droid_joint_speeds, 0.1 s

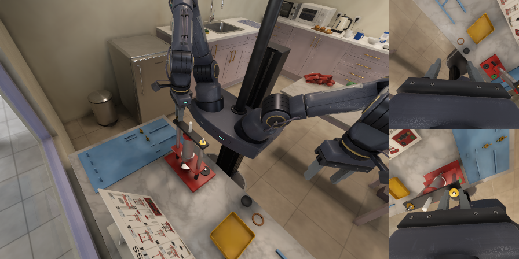R joints -20 21 16 111 -25 63 70, 354 -56 299, 0 0 -100, -34 -94 0, 22. L joints -56 -39 -54 107 -50 98 43, 253 441 365, 0 0 -100, 65 -76 0, 63. Torso joints 590. Base. Camera 713 362 762, -53 -48 -70, -73 67 9

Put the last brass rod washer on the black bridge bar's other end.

[0.01, 0.08, -0.04, 0.08, -0.06, -0.16, 0.04, 0.83, 0.00, 0.00, 0.00, 0.00, 0.00, 0.00, 0.00, 0.43, 0.000, 0.000, 0.000, 0.00]
